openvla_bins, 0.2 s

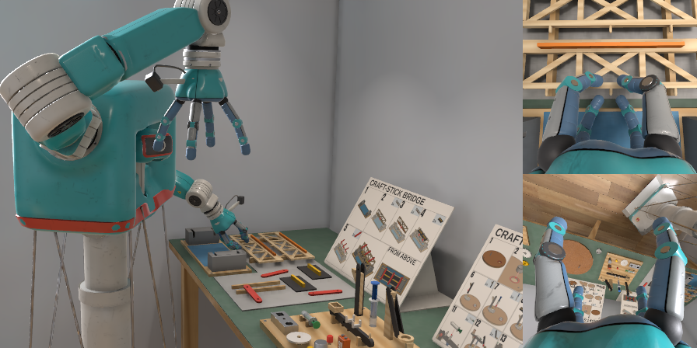R -98 -45 1076, -2 98 18, 13 -18 98, 126, tips 0 -73 123, 72 0 123, 0 72 123, -72 0 123. L -66 216 2102, 58 73 36, 76 -34 -55, 30, tips 0 22 123, 21 0 123, 0 -21 123, -21 0 123. Base. Camera 633, 2 -98 -18

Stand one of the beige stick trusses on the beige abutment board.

128 128 128 128 128 128 255 128 128 128 128 128 128 128 128 128 128 128 128 131 135 129 128 128 128 61 128 128 128 128 128 128 128 128 128 128 128 128 128 128 128
